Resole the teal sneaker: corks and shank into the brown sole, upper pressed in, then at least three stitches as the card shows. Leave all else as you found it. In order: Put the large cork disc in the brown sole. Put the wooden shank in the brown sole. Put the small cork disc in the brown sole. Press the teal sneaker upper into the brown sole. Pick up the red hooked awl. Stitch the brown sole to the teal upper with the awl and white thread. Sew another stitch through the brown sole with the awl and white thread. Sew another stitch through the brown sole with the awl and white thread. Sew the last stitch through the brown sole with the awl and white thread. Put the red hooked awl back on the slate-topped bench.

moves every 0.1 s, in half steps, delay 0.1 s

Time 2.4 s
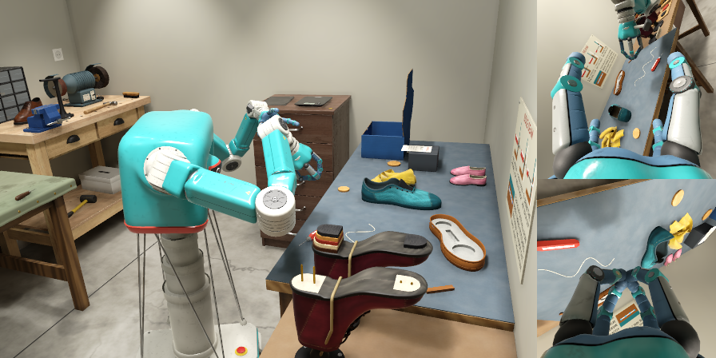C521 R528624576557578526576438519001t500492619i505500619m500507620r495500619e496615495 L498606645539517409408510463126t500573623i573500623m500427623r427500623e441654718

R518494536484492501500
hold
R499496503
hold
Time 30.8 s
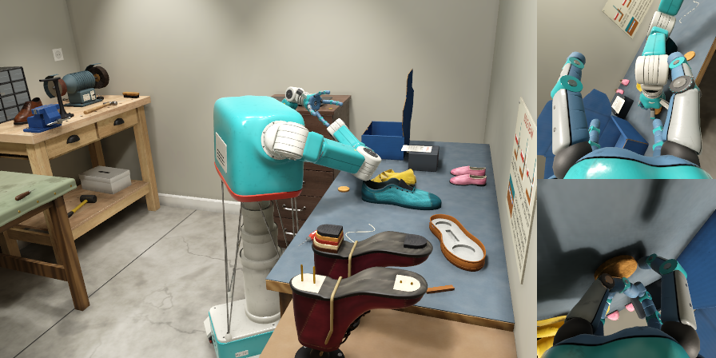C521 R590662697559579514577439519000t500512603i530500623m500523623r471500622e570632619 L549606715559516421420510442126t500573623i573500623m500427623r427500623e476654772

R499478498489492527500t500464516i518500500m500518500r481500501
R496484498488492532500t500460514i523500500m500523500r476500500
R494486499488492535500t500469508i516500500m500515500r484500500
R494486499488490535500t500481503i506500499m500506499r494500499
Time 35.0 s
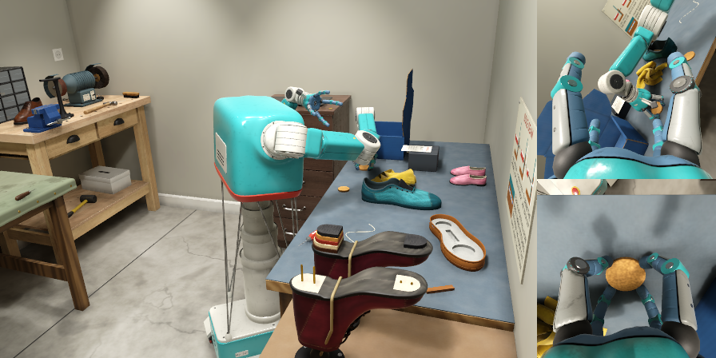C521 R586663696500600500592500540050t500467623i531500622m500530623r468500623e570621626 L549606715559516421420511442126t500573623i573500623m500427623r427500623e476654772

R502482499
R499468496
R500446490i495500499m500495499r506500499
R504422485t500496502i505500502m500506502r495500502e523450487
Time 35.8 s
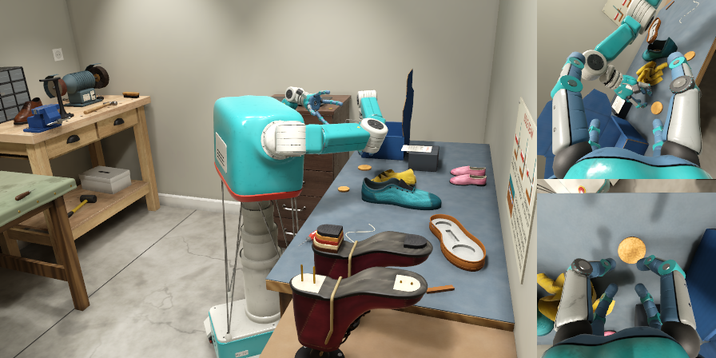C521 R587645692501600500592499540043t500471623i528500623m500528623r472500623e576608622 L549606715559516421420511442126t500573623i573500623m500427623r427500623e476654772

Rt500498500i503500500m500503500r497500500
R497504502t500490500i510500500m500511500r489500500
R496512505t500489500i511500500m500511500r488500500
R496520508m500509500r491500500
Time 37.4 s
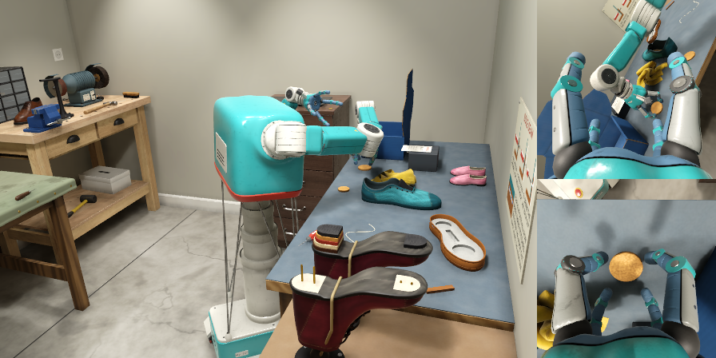C521 R585658696499600500592501540067t500460623i540500623m500540623r460500623e573613625 L549606715559516421420511442126t500573623i573500623m500427623r427500623e476654772

R499520498
R497516499
R498512501
R500504500
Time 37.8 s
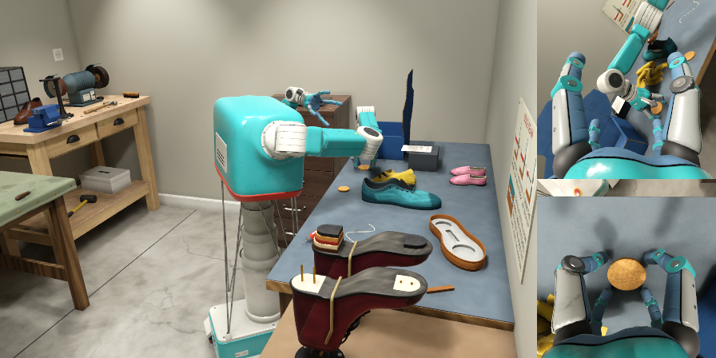C521 R586662696499600500591501540067t500460623i540500623m500540623r460500623e572616625 L549606715559516421420510442126t500573623i573500623m500427623r427500623e476654772

hold
Ri501500500
hold
hold
R499500498
hold
R500502500
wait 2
Rt500504500i496500500m500496500r504500500
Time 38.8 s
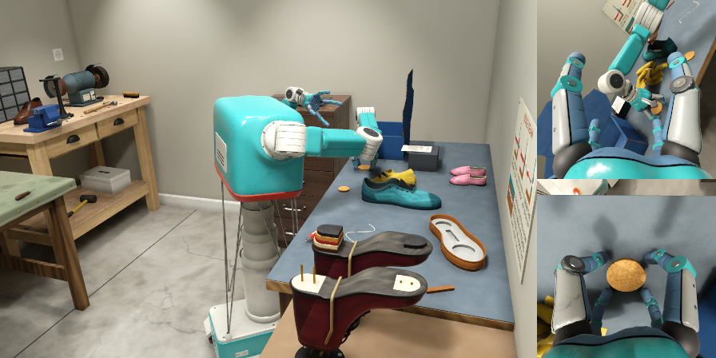C521 R586663696500600500591500540067t500460623i540500623m500540623r460500623e572617625 L549606715559516421420511442126t500573623i573500623m500427623r427500623e476654772

Rt500508500i493500500m500493500r507500500
R499504498t500504500i494500500m500494500r506500500
Rt500503499i493500499m500494499r506500499
Rt500503499i493500499m500494499r507500499
hold
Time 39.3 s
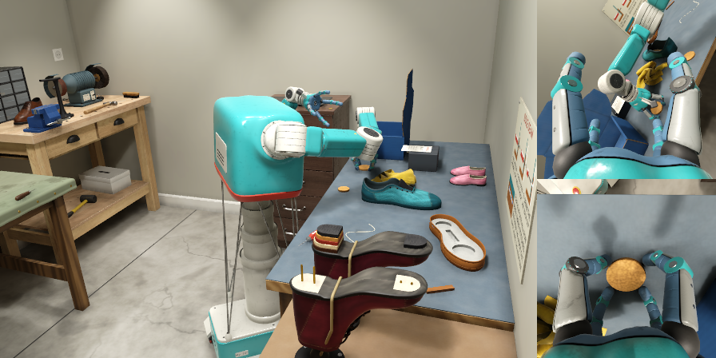C521 R586663696500600500591500540056t500465623i536500623m500535623r464500623e572617625 L549606715559516421420511442126t500573623i573500623m500427623r427500623e476654772

R497502499m500496500
Rt500502500i496500500m500496500r504500500
hold
Rt500502500
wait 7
R499500498
R499498498
R499494498
R499486498
R498482501
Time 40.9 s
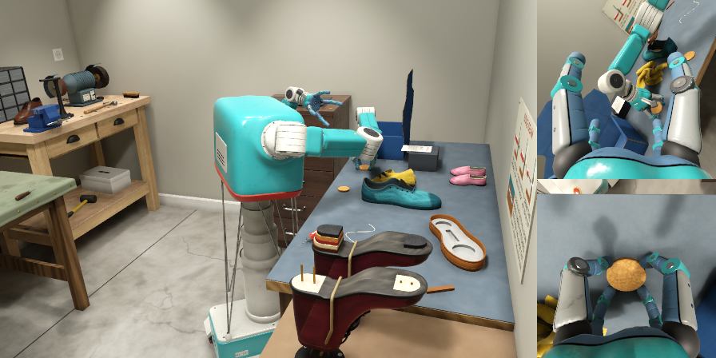C521 R586663696499600500591501540051t500467623i532500623m500532623r468500623e572617625 L549606715559516421420510442126t500573623i573500623m500427623r427500623e476654772

R498486501
hold
hold
hold
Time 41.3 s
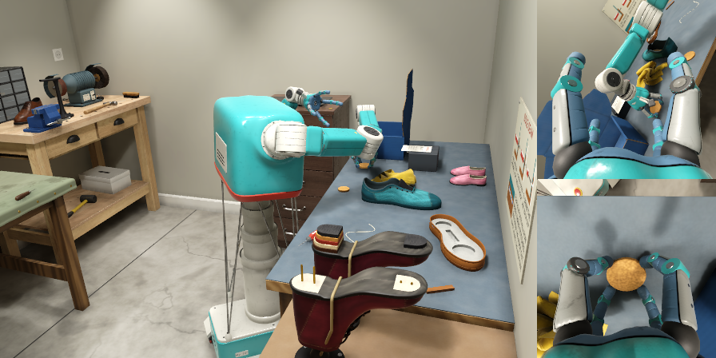C521 R586661696499600500591501540051t500467623i532500623m500532623r467500623e573615625 L549606715559516421420510442126t500573623i573500623m500427623r427500623e476654772

R499490498
R499480498
R498472501
R498470501
R499470498
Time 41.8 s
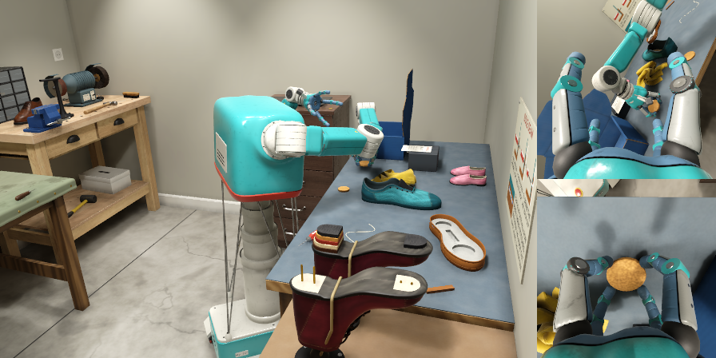C521 R586657696499600500591501540051t500467623i532500623m500532623r467500623e573614625 L549606715559516421420510442126t500573623i573500623m500427623r427500623e476654772

R499472498
hold
R497494499
hold
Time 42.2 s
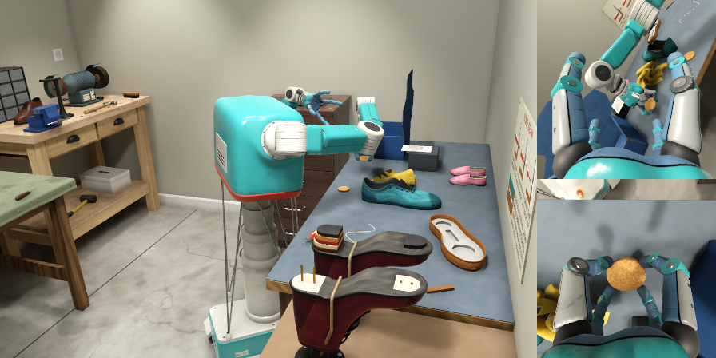C521 R586653696499600500591501540051t500467623i532500623m500532623r467500623e573611626 L549606715559516421420510442126t500573623i573500623m500427623r427500623e476654772

hold
R502472492
R503444483e516464484
R504424468500502500500e529438468
R508422451500504500500e535428452
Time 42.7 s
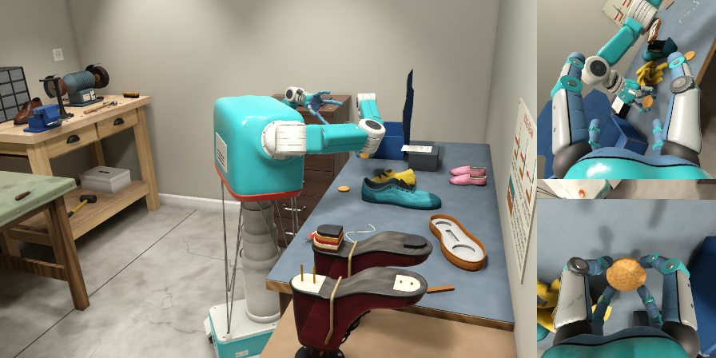C521 R586647694499600500591501540051t500467623i532500623m500532623r468500623e575608624 L549606715559516421420510442126t500573623i573500623m500427623r427500623e476654772

R513444430500512500500e538438425
R516472411500518500500e538460411
R518490400498520501500e532488402
R518496400498520501500e524500401
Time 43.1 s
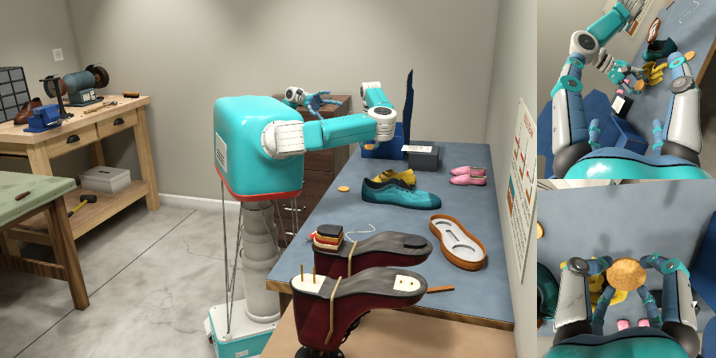C521 R589635680500600500594500533051t500467623i532500623m500532623r468500623e583596609 L549606715559516421420510442126t500573623i573500623m500427623r427500623e476654772

R517498401500520500500e517488398
R517498401500520500500e510484398
R518498400498520501500e503492398
R518498400498520501500
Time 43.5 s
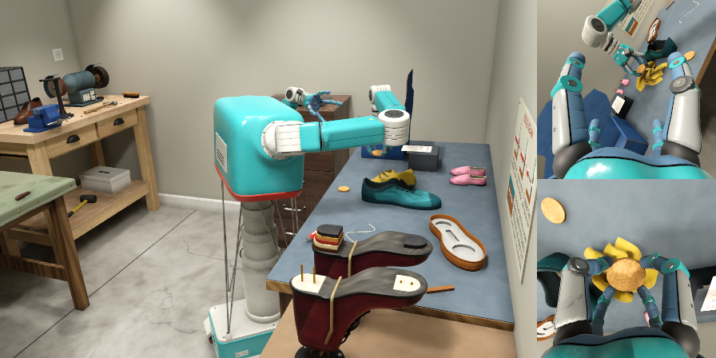C521 R593635658500600501598500518051t500467623i532500623m500532623r468500623e587593587 L549606715559516421420510442126t500573623i573500623m500427623r427500623e476654772

R518496400500520500500
R517496401500520500500
R517498401500520500500
R520498401498520501500
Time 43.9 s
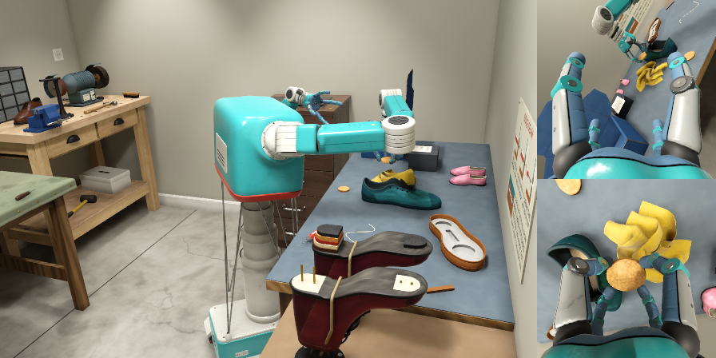C521 R597635637500600501600500503051t500467623i532500623m500532623r468500623e585593566 L549606715559516421420510442126t500573623i573500623m500427623r427500623e476654772

R520496401498520501500
R517496401500520500500
R517498401500520500500i497499499r504499499
R520498401500520500500i497499499r504499499
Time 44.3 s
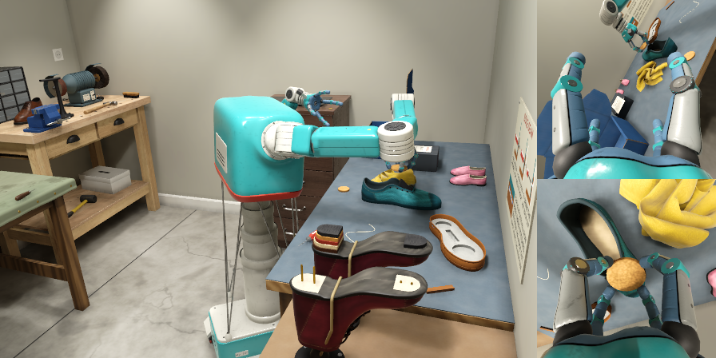C521 R601635615500600501599500488051t500467623i532500623m500532623r468500623e578592547 L549606715559516421420510442126t500573623i573500623m500427623r427500623e476654772

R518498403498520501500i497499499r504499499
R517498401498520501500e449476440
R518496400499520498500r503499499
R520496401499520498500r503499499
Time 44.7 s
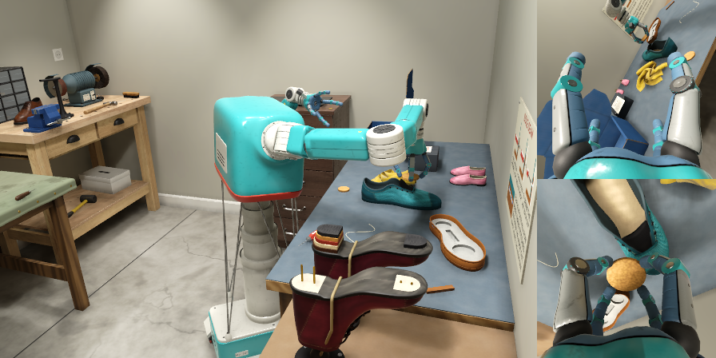C521 R605635594499600500596501473051t500467623i532500622m500532623r468500623e567589533 L549606715559516421420510442126t500573623i573500623m500427623r427500623e476654772

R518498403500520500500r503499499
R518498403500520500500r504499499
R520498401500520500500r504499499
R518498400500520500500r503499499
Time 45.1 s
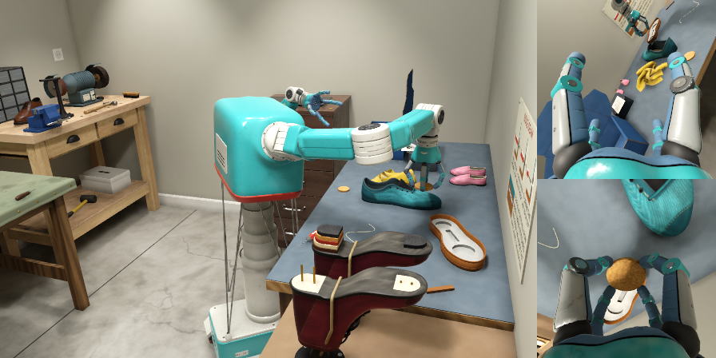C521 R610635572500600500591500459051t500467623i532500622m500532623r468500622e556585523 L549606715559516421420511442126t500573623i573500623m500427623r427500623e477654772

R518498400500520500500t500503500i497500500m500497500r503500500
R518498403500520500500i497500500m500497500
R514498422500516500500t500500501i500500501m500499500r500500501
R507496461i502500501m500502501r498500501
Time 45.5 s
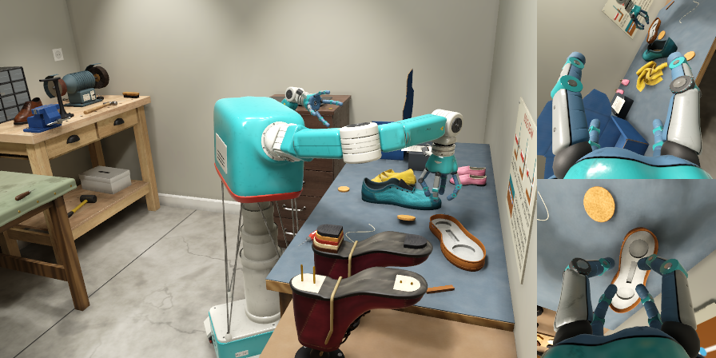C521 R614635550500600501584501446044t500471622i528500622m500528622r472500622e549582518 L549606715559516421420511442126t500573623i573500623m500427623r427500623e476654772

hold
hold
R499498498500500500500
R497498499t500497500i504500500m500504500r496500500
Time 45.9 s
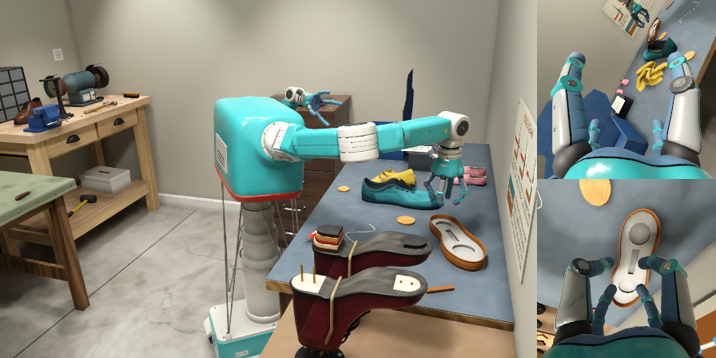C521 R615635545500600501582501443047t500469623i530500623m500530623r470500623e548582518 L549606715559516421420510442126t500573623i573500623m500427623r427500623e476654772

R493498507500492500500t500490500i511500500m500511500r489500500
R489498515500482500500
R483498521500472500500
R478496528500466500500
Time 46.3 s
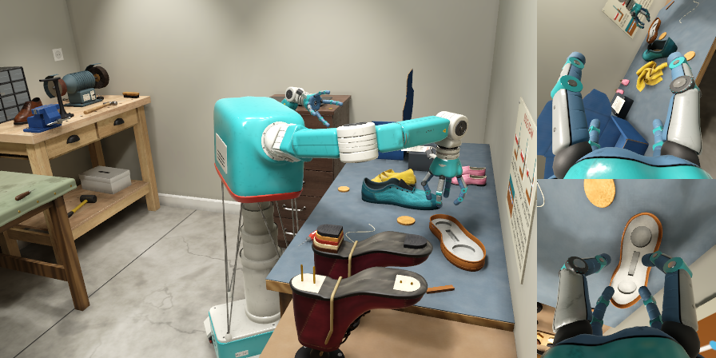C521 R614635547500600501586501448062t500462623i538500623m500537623r462500623e547582518 L549606715559516421420510442126t500573623i573500623m500427623r427500623e476654772

R476496531500462500500
R476498531500462500500
R477498530500462500500
R477498530500462500500
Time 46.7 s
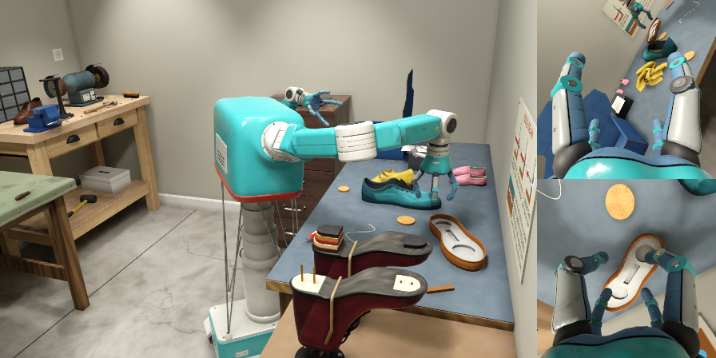C521 R609635553500600500596500473067t500460623i541500623m500540623r459500623e546581517 L549606715559516421420510442126t500573623i573500623m500427623r427500623e476654772

R476498531500462500500
R476498531500462500500
R477496530500462500500
R477496530500462500500
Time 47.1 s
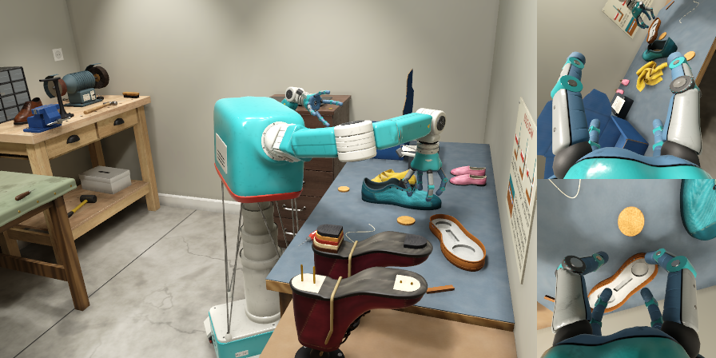C521 R604635560500600500600500502067t500460623i541500623m500540623r459500623e546581517 L549606715559516421420510442126t500573623i573500623m500427623r427500623e476654772

R477498530500462500500
R478506528501464502500
R479540526501476502500
R479576526
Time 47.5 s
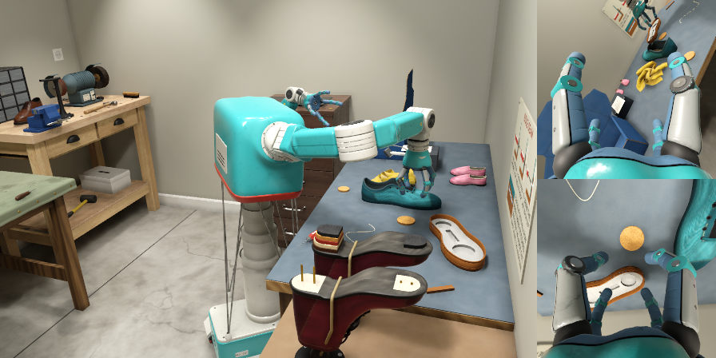C521 R600636567500600500596500530067t500460623i541500623m500540623r459500623e547581517 L549606715559516421420511442126t500573623i573500623m500427623r427500623e476654772

R481582522
R486566515502500499500
R490538507
R497512502
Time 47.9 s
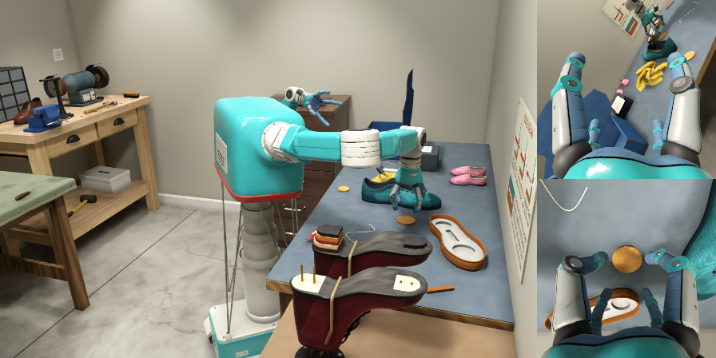C521 R596652571500600500594500534067t500460623i541500623m500540623r459500623e549586518 L549606715559517421420510442126t500573623i573500623m500427623r427500623e476654772

hold
hold
R499514498
R501528497
